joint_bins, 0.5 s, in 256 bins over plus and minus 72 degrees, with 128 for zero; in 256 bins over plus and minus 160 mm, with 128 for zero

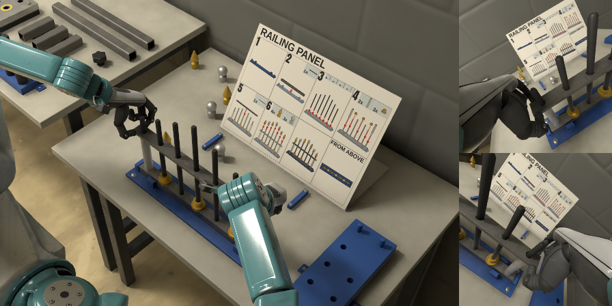R joints 86 61 -72 119 57 -74 61, 540 -243 151, -2 9 -100, 100 -1 -2, 15, tips 17 26 107, 18 66 108, 6 45 63. L joints 107 49 -99 118 58 -60 83, 541 138 152, -2 -26 -97, -100 1 2, 15, tips 17 -26 107, 17 -67 108, 6 -45 63. Torso joints 218. Base. Camera -40 -687 1117, 51 47 -73, 68 -74 0

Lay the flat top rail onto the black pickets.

128 129 128 128 128 129 127 46 128 118 132 127 139 132 128 128 128 128 128 128 128 128 128 128 46 127 138 131 126 118 132 128 128 128 128 128 128 128
